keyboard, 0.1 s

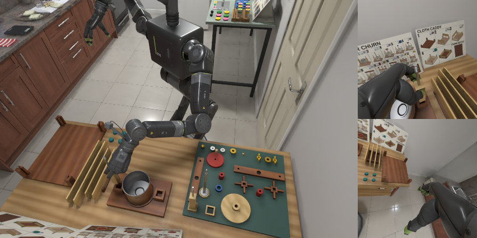R -472 605 1161, 0 100 0, -74 0 -67, 96, tips 15 -12 123, 21 106 124, 4 106 125, -13 107 122, -28 104 102. L -324 825 467, -49 87 11, 22 0 98, 20, tips 15 -28 124, 23 -63 125, 7 -63 125, -10 -42 56, -22 -42 51. Base. Camera 1042, -3 74 67, 100 4 0

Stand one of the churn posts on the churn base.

L> f5 w1 x15
